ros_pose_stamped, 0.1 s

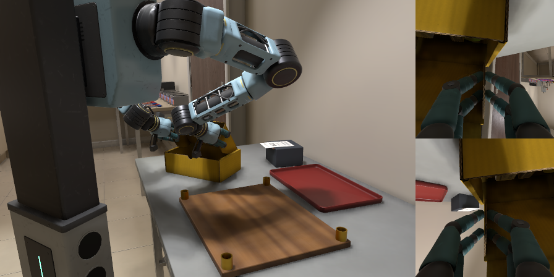R 443 -103 137, 88 -4 -47, 8 99 7, 1, tips 18 -7 132, 19 10 131, -19 9 131, -19 -8 131. L 442 102 136, 88 4 -47, -8 99 -7, 0, tips 19 6 131, 19 -7 131, -19 -8 130, -19 6 131. Base. Camera -457 -640 401, 81 54 -24, 54 -84 -4
right_pose: {position: {x: 0.4427, y: -0.1027, z: 0.1373}, orientation: {x: 0.053, y: 0.855, z: 0.009, w: 0.515}}
right_gripper: {position: 0.0013}
right_thumb: {thumb_x: 0.0184, thumb_y: -0.0071, thumb_z: 0.1317}
right_index: {index_x: 0.0186, index_y: 0.0105, index_z: 0.1310}
right_middle: {middle_x: -0.0186, middle_y: 0.0094, middle_z: 0.1306}
right_ring: {ring_x: -0.0186, ring_y: -0.0085, ring_z: 0.1310}
left_pose: {position: {x: 0.4423, y: 0.1023, z: 0.1361}, orientation: {x: -0.054, y: 0.856, z: -0.011, w: 0.514}}
left_gripper: {position: 0.0000}
left_thumb: {thumb_x: 0.0187, thumb_y: 0.0058, thumb_z: 0.1307}
left_index: {index_x: 0.0186, index_y: -0.0075, index_z: 0.1310}
left_middle: {middle_x: -0.0186, middle_y: -0.0082, middle_z: 0.1303}
left_ring: {ring_x: -0.0186, ring_y: 0.0056, ring_z: 0.1306}
base: {forward: 0.0000, left: 0.0000, turn_left: 0.000}

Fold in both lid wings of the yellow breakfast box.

right_pose: {position: {x: 0.4428, y: -0.1028, z: 0.1369}, orientation: {x: 0.053, y: 0.855, z: 0.009, w: 0.515}}
right_gripper: {position: 0.0239}
right_thumb: {thumb_x: 0.0184, thumb_y: -0.0231, thumb_z: 0.1302}
right_index: {index_x: 0.0186, index_y: 0.0225, index_z: 0.1310}
right_middle: {middle_x: -0.0186, middle_y: 0.0220, middle_z: 0.1306}
right_ring: {ring_x: -0.0186, ring_y: -0.0235, ring_z: 0.1300}
left_pose: {position: {x: 0.4426, y: 0.1018, z: 0.1366}, orientation: {x: -0.052, y: 0.856, z: -0.010, w: 0.515}}
left_thumb: {thumb_x: 0.0187, thumb_y: -0.0073, thumb_z: 0.1242}
left_index: {index_x: 0.0186, index_y: 0.0125, index_z: 0.1204}
left_middle: {middle_x: -0.0186, middle_y: 0.0086, middle_z: 0.1216}
left_ring: {ring_x: -0.0186, ring_y: -0.0115, ring_z: 0.1214}
base: {forward: 0.0001, left: 0.0002, turn_left: 0.000}
